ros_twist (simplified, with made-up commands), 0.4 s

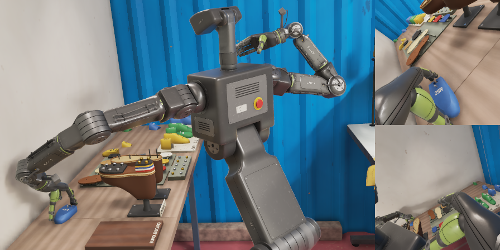R 129 -205 486, -11 91 -40, 98 16 8, 96, tips 15 -12 123, 21 106 124, 4 106 125, -13 107 122, -28 104 102. L 284 610 24, 0 0 -100, -46 89 0, 96, tips 15 12 123, 24 -106 124, 6 -107 125, -10 -40 66, -21 -39 59. Base. Camera -1081 1007 694, 78 -56 -29, -61 -79 -9

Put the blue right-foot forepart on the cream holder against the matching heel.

right_twist: {linear: {x: 0.000, y: 0.000, z: 0.000}, angular: {x: 0.00, y: 0.00, z: 0.00}}
right_gripper: {position: 0.096}
right_thumb: {thumb_x: 0.000, thumb_y: 0.000, thumb_z: 0.000}
right_index: {index_x: 0.000, index_y: 0.000, index_z: 0.000}
right_middle: {middle_x: 0.000, middle_y: 0.000, middle_z: 0.000}
right_ring: {ring_x: 0.000, ring_y: 0.000, ring_z: 0.000}
right_little: {little_x: 0.000, little_y: 0.000, little_z: 0.000}
left_twist: {linear: {x: 0.000, y: -0.001, z: -0.031}, angular: {x: 0.00, y: 0.00, z: 0.00}}
left_gripper: {position: 0.096}
left_thumb: {thumb_x: 0.000, thumb_y: 0.000, thumb_z: 0.000}
left_index: {index_x: 0.000, index_y: 0.000, index_z: 0.000}
left_middle: {middle_x: 0.000, middle_y: 0.000, middle_z: 0.000}
left_ring: {ring_x: 0.000, ring_y: 0.000, ring_z: 0.000}
left_little: {little_x: 0.000, little_y: 0.000, little_z: 0.000}
cmd_vel: {linear: {x: 0.000, y: 0.000}, angular: {z: 0.000}}
